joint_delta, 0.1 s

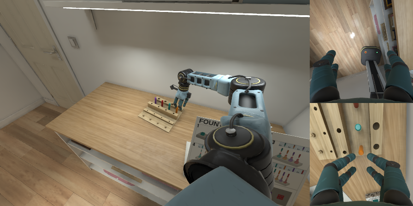R joints 59 85 -74 73 -88 75 -107, 399 -600 94, 0 0 -100, 7 -100 0, 25, tips 19 -21 131, 19 21 131, -19 21 131, -19 -21 131. L joints 117 42 -101 86 -71 98 -47, 509 213 341, 0 0 -100, 0 -100 0, 112, tips 19 66 131, 19 -66 131, -19 -66 131, -19 66 131. Torso joints 726. Base. Head -46 41. Camera 112 -62 633, 52 -54 -66, -72 -70 0

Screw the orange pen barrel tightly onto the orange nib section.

R495497497496501491499499t500500500i500500500m500500500r500500500 B500500500 E500500
